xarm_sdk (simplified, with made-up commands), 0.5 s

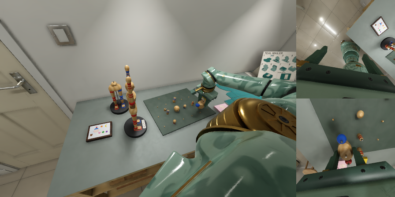R 207 -646 90, -7 -21 -97, 94 -34 0, 42. L 417 200 381, 0 0 -100, 0 -100 0, 110. Base. Head -46 42. Camera 135 -60 551, 52 -53 -67, -72 -70 0
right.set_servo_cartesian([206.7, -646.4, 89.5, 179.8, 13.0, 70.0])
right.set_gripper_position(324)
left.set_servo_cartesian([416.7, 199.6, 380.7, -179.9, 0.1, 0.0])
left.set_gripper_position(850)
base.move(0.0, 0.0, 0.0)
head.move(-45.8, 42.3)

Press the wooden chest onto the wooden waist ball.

right.set_servo_cartesian([294.6, -577.3, 135.5, 180.7, 13.5, 33.0])
right.set_gripper_position(247)
left.set_servo_cartesian([417.3, 199.7, 380.4, -179.9, 0.1, 0.0])
